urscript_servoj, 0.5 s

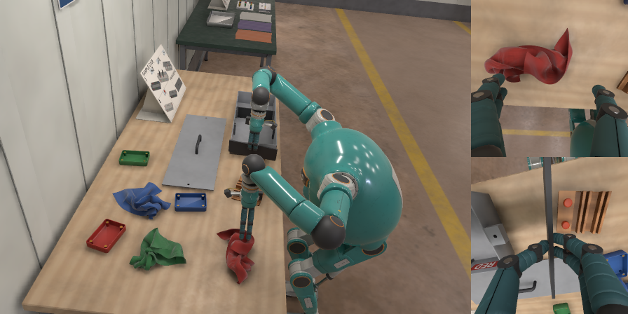R joints 140 61 -72 117 119 -96 8, 387 -76 168, 1 0 -100, 15 99 0, 0, tips 0 -7 145, 12 10 146, -12 9 146. L joints 131 105 -79 123 -66 98 -42, 399 332 133, 0 0 -100, 0 -100 0, 126, tips 0 75 145, 12 -74 147, -12 -74 147. Torso joints 335. Base. Camera 456 1299 1087, 0 -81 -58, -99 -6 8
servoj([2.4359, 1.0724, -1.2511, 2.0461, 2.0760, -1.6715, 0.1428]) # right
rq_move(255) # right
set_thumb([0.000, -0.007, 0.145]) # right
set_index([0.012, 0.010, 0.146]) # right
set_middle([-0.012, 0.009, 0.146]) # right
servoj([2.2861, 1.8384, -1.3718, 2.1387, -1.1563, 1.7122, -0.7363]) # left
rq_move(0) # left
set_thumb([0.000, 0.075, 0.145]) # left
set_index([0.012, -0.074, 0.147]) # left
set_middle([-0.012, -0.074, 0.147]) # left
set_torso([0.335])
set_base([0.000, 0.000, 0.0000])

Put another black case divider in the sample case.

servoj([2.3608, 1.4318, -1.2081, 2.1753, 2.1110, -1.7410, -0.1298]) # right
set_thumb([0.000, 0.019, 0.128]) # right
set_index([0.012, -0.013, 0.135]) # right
set_middle([-0.012, -0.013, 0.135]) # right
servoj([2.2878, 1.8376, -1.3707, 2.1382, -1.1558, 1.7147, -0.7353]) # left
set_base([0.000, 0.000, -0.0001])
